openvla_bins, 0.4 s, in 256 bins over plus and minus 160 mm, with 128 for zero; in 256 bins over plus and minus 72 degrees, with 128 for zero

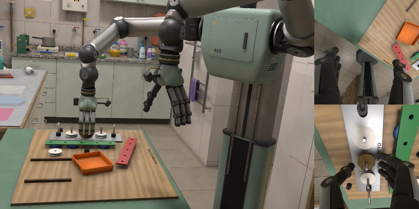R -299 101 1432, -9 96 25, 19 26 -95, 59, tips 0 -39 145, 23 38 146, 0 37 147, -23 37 146. L 21 26 992, -9 97 24, -70 -23 67, 126, tips 0 76 145, 23 -74 147, 0 -74 147, -23 -74 147. Base. Camera 527, 9 -97 -24

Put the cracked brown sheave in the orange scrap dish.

127 140 133 128 128 128 98 128 132 128 128 124 128 128 124 128 128 124 128 128 128 128 128 128 128 255 128 128 128 128 128 128 128 128 128 128 128 128 128 128 128
